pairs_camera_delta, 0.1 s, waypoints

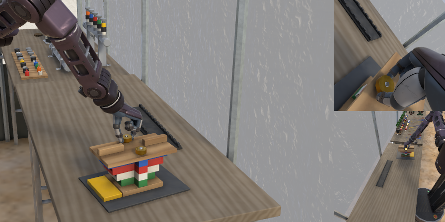R -109 71 1372, -2 93 36, 77 -21 61, 12, tips 11 22 104, 13 57 105, 5 37 55, -8 34 50, -18 34 45. Base. Camera 676, 2 -94 -35

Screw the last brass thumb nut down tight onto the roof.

position x=+1 y=-1 z=+1 rotation rx=-0.7 ry=+38.6 rz=+14.6 grip=-12 thumb thumb_x=+4 thumb_y=+6 thumb_z=-1 index index_x=+0 index_y=-6 index_z=-1 middle middle_x=+0 middle_y=+0 middle_z=-2 ring ring_x=+0 ring_y=+0 ring_z=-1 little little_x=+0 little_y=+0 little_z=-1 | base forward=+0 left=+0 turn_left=+0.0
